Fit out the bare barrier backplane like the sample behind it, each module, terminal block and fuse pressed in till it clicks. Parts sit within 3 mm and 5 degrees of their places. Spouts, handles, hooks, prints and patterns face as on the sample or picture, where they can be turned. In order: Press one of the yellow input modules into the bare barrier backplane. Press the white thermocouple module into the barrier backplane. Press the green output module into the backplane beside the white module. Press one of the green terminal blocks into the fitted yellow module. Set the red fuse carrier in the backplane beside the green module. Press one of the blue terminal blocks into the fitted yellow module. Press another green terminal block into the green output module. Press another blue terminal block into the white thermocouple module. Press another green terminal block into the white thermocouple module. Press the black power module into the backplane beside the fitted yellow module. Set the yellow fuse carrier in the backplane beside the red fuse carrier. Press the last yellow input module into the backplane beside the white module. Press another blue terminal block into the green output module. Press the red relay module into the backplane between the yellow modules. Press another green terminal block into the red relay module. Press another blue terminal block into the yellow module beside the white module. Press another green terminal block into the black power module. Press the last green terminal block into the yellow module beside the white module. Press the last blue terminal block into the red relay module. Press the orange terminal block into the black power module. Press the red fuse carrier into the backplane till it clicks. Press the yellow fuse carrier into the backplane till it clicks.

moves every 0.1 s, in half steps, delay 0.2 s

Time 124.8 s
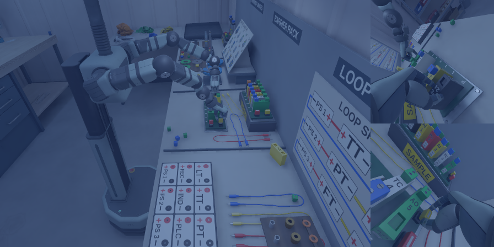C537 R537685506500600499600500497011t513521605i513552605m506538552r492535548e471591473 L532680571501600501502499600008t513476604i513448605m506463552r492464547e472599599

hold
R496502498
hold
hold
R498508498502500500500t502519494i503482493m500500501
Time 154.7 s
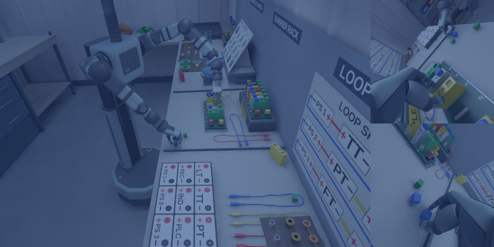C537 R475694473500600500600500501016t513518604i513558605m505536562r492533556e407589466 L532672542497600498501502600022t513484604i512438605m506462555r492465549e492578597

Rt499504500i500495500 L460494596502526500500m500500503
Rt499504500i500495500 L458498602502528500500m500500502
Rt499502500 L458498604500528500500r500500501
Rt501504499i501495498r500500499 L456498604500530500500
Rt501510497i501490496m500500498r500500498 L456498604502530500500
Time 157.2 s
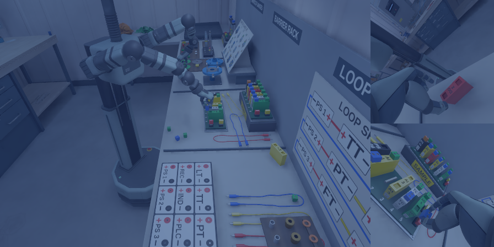C537 R520668515500600499600500498008t513523604i513550605m505538553r492535547e436582502 L480670669500600500595500532034t513493604i512429605m505463562r492466555e498584622

R498502500 Le502512502
hold
L496498500
hold
hold
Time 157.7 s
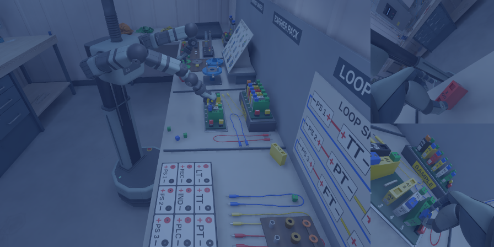C537 R523671518500600499600500498008t513523604i513550605m505538553r492535547e438586505 L478672671500600500596500529034t513493604i512429605m505463562r492466555e500594622

hold
L496500498
hold
hold
hold
R500500500
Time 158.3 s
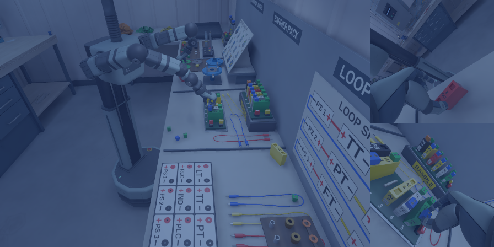C537 R523671518500600499600500498008t513523604i513550605m505538553r492535547e438586505 L478672671500600500596500529034t513493604i512429605m505463562r492466555e500594622

R502504500
R500506500
R498506498
R496506498
R496510500 L496498498
hold
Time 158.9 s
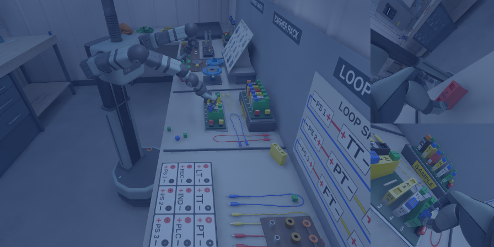C537 R524673518500600499600500498008t513523604i513550605m505538553r492535547e439588505 L478672671500600500596500529034t513493604i512429605m505463562r492466555e500594622

hold
hold
R494506500t502518494i503484494r499501500
R494516500502502500500t503529487i505473486m500500501
R492520498502502502500t504536482i507467480
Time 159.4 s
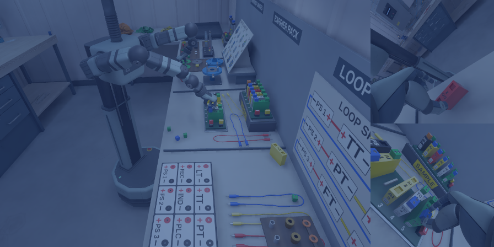C537 R524675518500600499600500499008t513523604i513550605m505538553r492535547e439589505 L478672671500600500596500529034t513493604i512429605m505463562r492466555e500594622

R490526498i507467479m501500500
R490532500502500504500t505535482i507465478m500500499
R488536500502500506500t505535482
R488538500
R488536500
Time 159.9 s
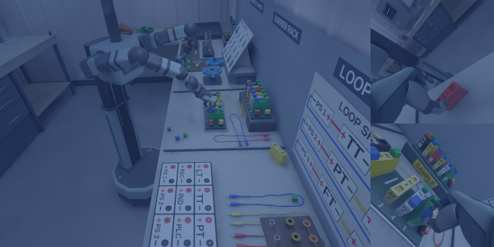C537 R524676518501600501600499497006t512525604i513550605m505538553r491536547e440591505 L478672672500600500596500529034t513493604i512429605m505463562r492466555e500594622

R492524500
R494514500500498504500
R496506500500500500500
R498498500
hold
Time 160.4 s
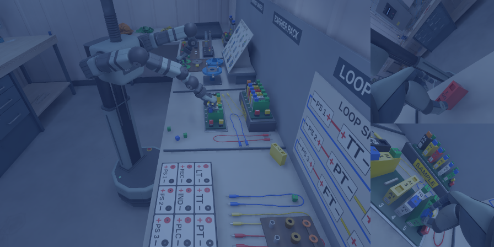C537 R524676518500600501600500497006t512525604i513550605m505537553r491536547e440590505 L478672671500600500596500529034t513493604i512429605m505463562r492466555e500594622

hold
hold
Rt502520493i503481492 L496510498t500495500i500504500
Rt500499500i500499500 L494522496t500494500i500506500
R498502500i499500500 L496532494500498498500t500494500
Ri496501500 L496536496t500495500i500505500e502510508
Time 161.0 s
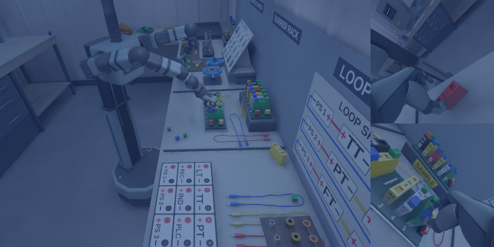C537 R524675517500600501600500497007t514524604i517550606m505537553r491536547e440590505 L478674671500600500596500529031t513491604i512431605m505463562r492466555e500595622

Rt499500500 L496532498t500496500i500505500e500506510
R496498500i499501499 L496526498t500497500i500505500
R494480498t500497499i499505499 L498520498500500500500t499496500i500505500
R494462494t500494499i499510499m500500502r500499504 L498516498t500497500i500505500
R486460486500508498500t500492500i499513500m500499506r501498505 Lt500496500i500505500
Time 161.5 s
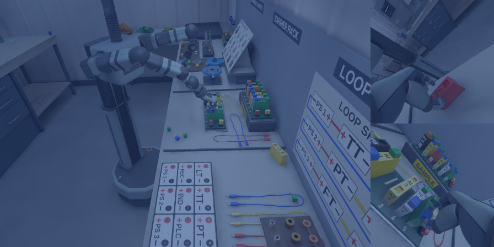C537 R524675518500600501600500497011t513521604i513553605m505537553r491536547e439589505 L478682670500600500595500530021t513484604i512439605m505463562r492466555e501598624

R474466478500518500500t500491501i500512501m500501506r501498506e484474482 L496502500t500496500i500505500
R464474466500526500500t500491501i500510501m500500505e482474478 Li500505500
R456482456500532500500t500494500m500500504r500500503 Lt500496500i500505500
R452490450500536500500m500499503r500500502 Lt500496500i501505500
R452494450500538500500 Lt500501500i500501500
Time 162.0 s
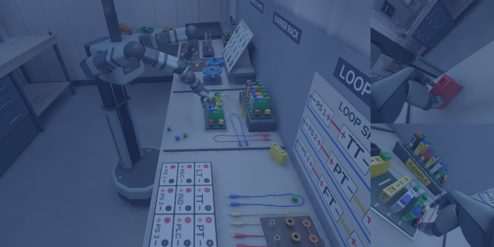C537 R520667513500600501599500486029t512511605i513568606m505538559r492534553e436582501 L478684670500600500595500530013t513480604i513445605m505463562r492466555e501599624

R450496450500538500500m500500501 Lt500496499i501506498
R450496450500538500500m500500501 Lt501490497i502511496m500500497r500500498
R450498448500538500500 Lt501485496i502514495
R450498448500538500500 L496494498r500500497
R448498448500538502500 L496476498m500500497
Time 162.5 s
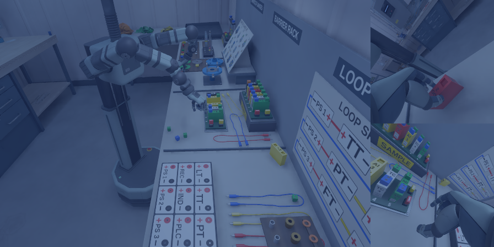C537 R506666498501600501586500449033t512508604i513571606m505537562r492534555e429575495 L478684670500600500595500530010t513478604i513448605m505463561r492466554e501599624

R448498448500538502500 L496452500r500500498
R450498448500536500500 L496424500m500500497r500500498e496472484
R450498448500538500500 L498404498e494468480
R448498448500538500500 L498398496m500500497r500500498e488448482
R450498450500538500500 L500406492500498500500e480426488
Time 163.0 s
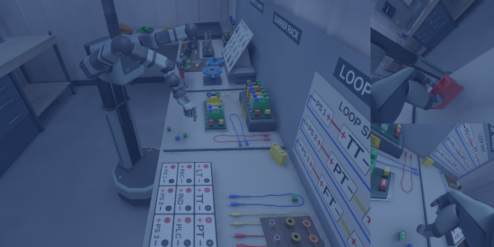C537 R493665485501600501564500423033t512508604i513571606m505537562r492534555e425573491 L478672670500600500595500530010t513478604i513448605m505463557r492466551e500593620

R450498450500538500500 L506428478500492500500m500500498r500500498e472414490
R450498450500538500500 L516454460500488500500e464412490
R450498448500538502500 L526476438500482500500t502486496m500499498r500499498e458416490
R450498448500536502500 L534490420502476500500e462434492
R450498448500538500500 L538498408500472500500e466448496
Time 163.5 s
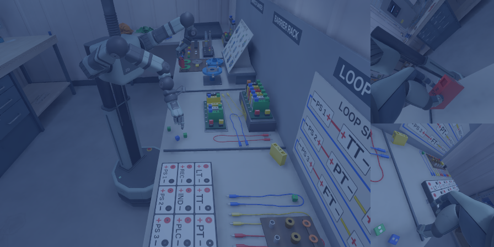C537 R480665471501600501532500405033t512508604i513571606m505537562r492534555e422573487 L481653664500600500593500537010t513478604i513448605m505463554r492466548e492571617

R450498450500538500500 L540500402500470500500e462448508
R450498450500538500500 L542498402500470498500r499499500e464454512
R450498450500538500500e496500494 L542496400500470498500
R448498448500538500500e496500496 L540498400500470500500
R452498450500536500500e498500498 L542498400498470500500
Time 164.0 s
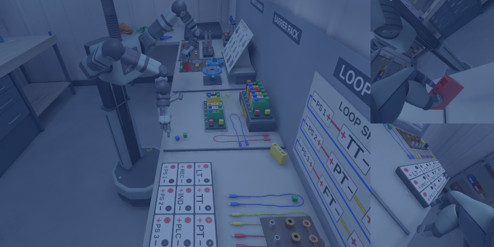C537 R467665457501600501497501400033t512508604i513571606m505537562r492534555e419573483 L492653638500600500581500559010t513478604i513448605m505462552r491465547e483559618

R450498450500536502500e500502498 L542498402498470498500
R450496450500538500500 L542498400500470498500
R450498448500538500500 L542500400500470500500
R448500448500538500500e502510494 L540498400498470500500
R450498448500538500500e504510496 L540498402498468498500
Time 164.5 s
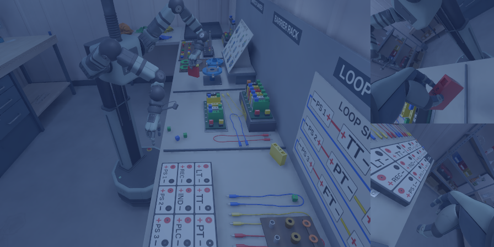C537 R454664444501600501463501407033t512508604i513571606m505537562r492534555e416574480 L505653612500600501562500579010t513478604i513448605m505462552r491464547e481557617

R452496452500536500500e502514490 L542498402500470498500
R454498456500534500500e502516490 L542498402500470500500
R460498462498530500500e508514498 L540498400498470500500
R470500472500522500500 L542500400498470498500
R478498482500514500500 L542500402500470498500
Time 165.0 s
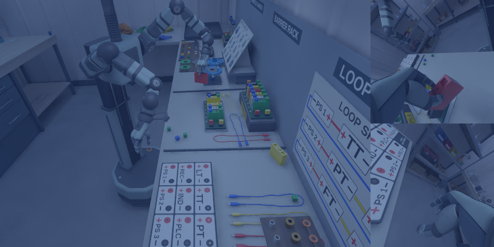C537 R443664432500600501436501423033t512508604i513571606m505537562r492534555e416575478 L515653587500600500540500592010t513478604i513448605m505462552r491464547e482558613

R486498490 L540498402500470500500
R494498498500502500500 L538498404498472500500
L536502416498474498500
L530510432500478498500
L518526454500486500500
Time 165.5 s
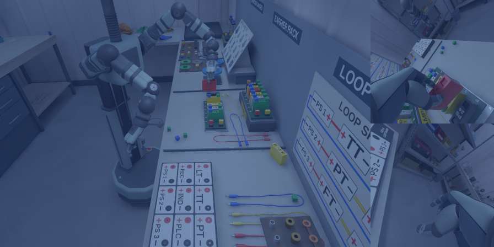C537 R439664427500600501427501431033t512508604i513571606m505537562r492534555e416577477 L528653558500600500511500599010t513478604i513448605m505462552r491464547e485564602

L508540474498492500500
R498498502 L502548492
L500550500
L498548502
L498546502
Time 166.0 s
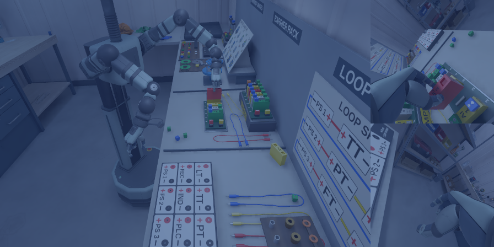C537 R439664427500600501428501431033t512508604i513571606m505537562r492534555e416577477 L532661549500600500502500600010t513478604i513448605m505462552r491464547e488571598

L498542502
L496538502
L496522502
hold
hold
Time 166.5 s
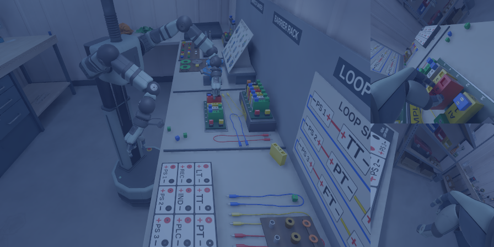C537 R439664427500600501428501431033t512508604i513571606m505537562r492534555e416577477 L533675549500600500502500600010t513478604i513448605m505462552r491464547e492579596

hold
L498498500
hold
L498504502502502498500
L498510502
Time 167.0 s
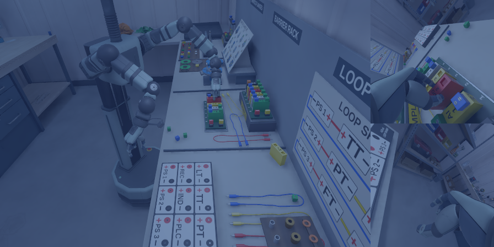C537 R439664427500600501428501431033t512508604i513571606m505537562r492534555e416577477 L533675549500600500502500600010t513478604i513448605m505462552r491464547e492580596

L498514502
L498512502
Lt500486496r500499499
hold
L496502502502500500500
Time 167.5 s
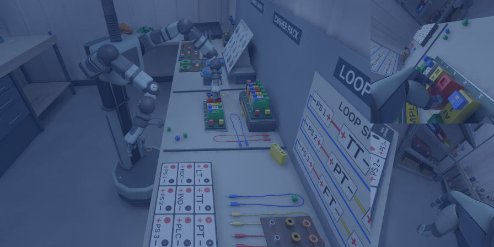C537 R439664427500600501428501431033t512508604i513571606m505537562r492534555e416577477 L533678549501600501503499600010t513478604i513448605m505462552r491464547e493581595

hold
hold
L498508502t501483495i503516494m500500501r500500501
L496514502498500498500t503471488i505527487
L496520504t504465483i507533481
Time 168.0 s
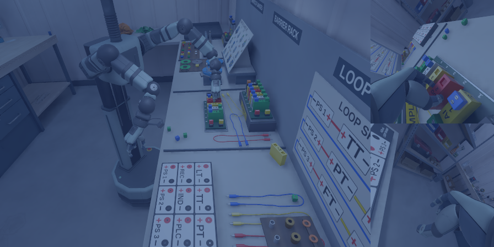C537 R439664427500600501428501431033t512508604i513571606m505537562r492534555e416577477 L533678549501600502502498600010t513478604i513448605m505462552r491463546e492582594

L494524506502500500500
L494526506t505465483i507534480
L496528506
L496528508
hold
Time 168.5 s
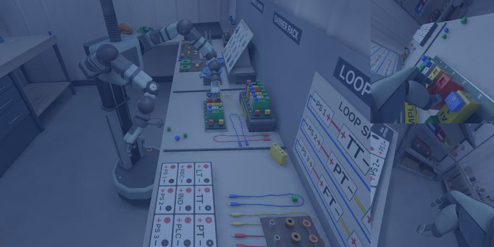C537 R438664427501600501428501431033t512508604i513571606m505537562r492534555e416577477 L532679549503600501503499600008t512476603i513448605m505462553r491463547e493582594

L498514506
L496506504
L498502502500498502500
L498498502
L498498502498500500500
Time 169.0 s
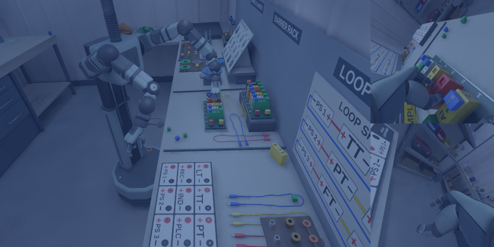C537 R439664427500600501428501431033t512508604i513571606m505537562r492534555e416577477 L532680549502600501502499600008t513476604i513448605m505462553r491463547e493583594

L498498502
hold
hold
hold
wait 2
L498498504
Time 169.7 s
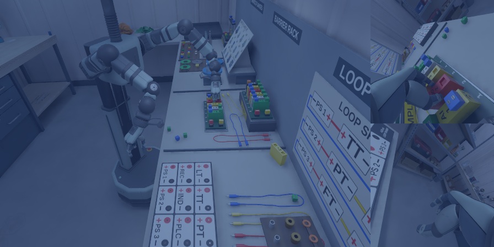C537 R439664427500600501428501431033t512508604i513571606m505537562r492534555e416577477 L532680549502600500502500600008t513476604i513448605m505462553r491463547e493582594

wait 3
L498500502t502481494i504519493
L498502502t500501500i500501500
Li499500500
Li497500500
Lt499500500i499500500
L498498502t500501500i500500499
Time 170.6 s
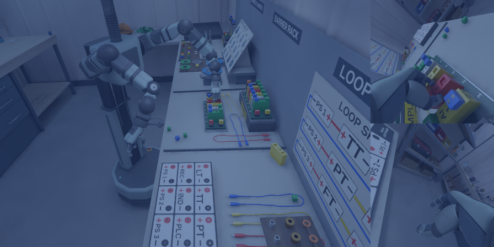C537 R439664427500600501428501431033t512508604i513571606m505537562r492534555e416577477 L533680549502600500502500600012t513478604i514446606m505462553r491463547e493582595

L500480502t500505500i499496499
L498460504t500508500i499491499m500500502r500501504
L494452506500494500500t500509500i499487499m500500505
L488456508500488500500t500510500i500488500r500501504
L484464510500478500500t500508500i500491500m500500505r501501504
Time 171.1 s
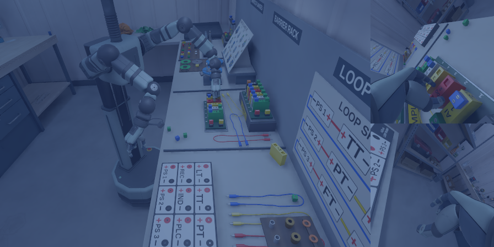C537 R439664427500600501428501431033t512508604i513571606m505537562r492534555e416577477 L533675550502600500501500600020t512484604i512439605m505462554r491464549e492580595

L478472514500470500500m500501504
L476480518500466500500m500501504r500501503
L474486520500464500500i500500501r500501502
L474490520500464500500
L474494520500464500500
